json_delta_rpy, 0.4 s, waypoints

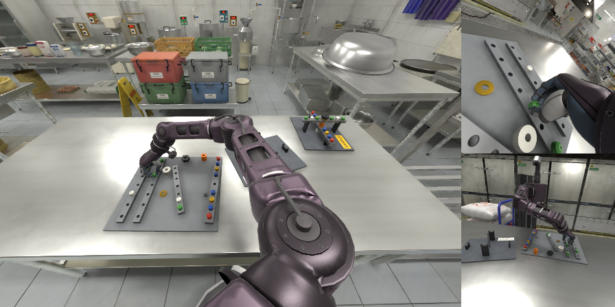R 588 -188 39, 2 4 -100, 48 88 5, 9, tips 13 30 103, 20 51 104, 4 52 105, -8 34 50, -17 33 45. Base. Head -52 44. Camera 102 -68 535, 44 -57 -70, -79 -61 0

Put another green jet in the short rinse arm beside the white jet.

{"arm": {"position": {"x": -44.3, "y": -1.3, "z": 15.0}, "rotation": {"roll": 0.1, "pitch": 0.0, "yaw": 0.0}, "grip": 0.00, "thumb": {"thumb_x": 1.0, "thumb_y": 17.6, "thumb_z": -7.1}, "index": {"index_x": -1.7, "index_y": -8.4, "index_z": -3.1}, "middle": {"middle_x": 0.1, "middle_y": -8.6, "middle_z": -4.1}, "ring": {"ring_x": 0.0, "ring_y": 0.5, "ring_z": -1.8}, "little": {"little_x": -0.1, "little_y": 1.0, "little_z": -2.3}}, "base": {"forward": 0.0, "left": -0.1, "turn_left": 0.0}}
